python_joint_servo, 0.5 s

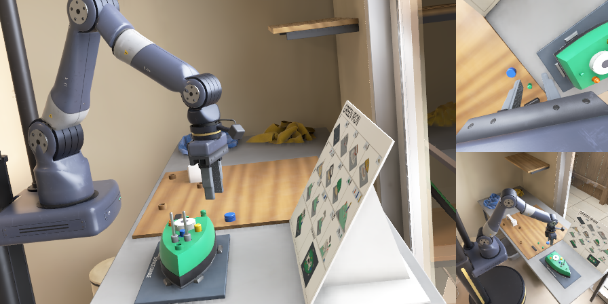R joints 30 39 82 0 59 -11, 475 -240 901, 0 0 -100, -33 -94 0, 40. Torso joints 467. Base. Camera 591 -1496 1269, -6 97 -22, 99 3 -12
arm.servo_j([0.523, 0.685, 1.428, -0.003, 1.029, -0.186])
arm.gripper.move(0.040)
torso.move(0.467)
base.move(0.000, 0.000, 0.000)

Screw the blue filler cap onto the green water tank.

arm.servo_j([0.405, 0.769, 1.474, 0.000, 0.901, -0.577])
